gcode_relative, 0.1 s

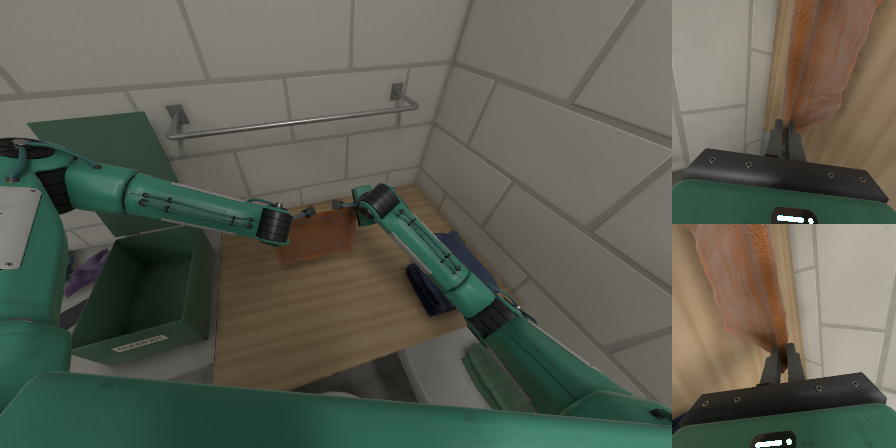R 691 -18 1044, 66 25 -71, 66 25 70, 10. L 600 218 1040, 65 25 -71, -67 -25 -70, 5. Base. Camera 136 6 1554, 68 5 -73, 7 -100 0

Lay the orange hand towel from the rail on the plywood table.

T1 G91 G1 X-11.7 Y-4.5 Z-5.3 A0.0 B0.0 C0.0 S5.4
T2 G91 G1 X-10.7 Y-3.6 Z-4.5 A-0.5 B0.6 C0.2 S0.0
